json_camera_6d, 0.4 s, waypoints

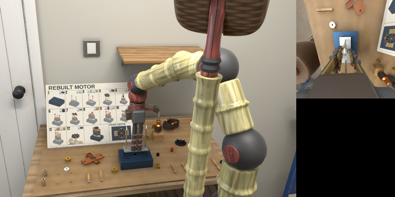R -54 198 1225, -5 92 39, -23 -39 89, 24. Base. Camera 766, 5 -92 -39
{"arm": {"position": [-0.054, 0.198, 1.225], "rotation": [-0.973, 0.043, -0.229, -0.227, -0.393, 0.891], "gripper": 0.024}, "base": [0.000, 0.000, 0.000]}

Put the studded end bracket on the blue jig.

{"arm": {"position": [-0.054, 0.201, 1.227], "rotation": [-0.973, 0.042, -0.226, -0.224, -0.393, 0.892], "gripper": 0.015}, "base": [0.000, 0.000, 0.000]}
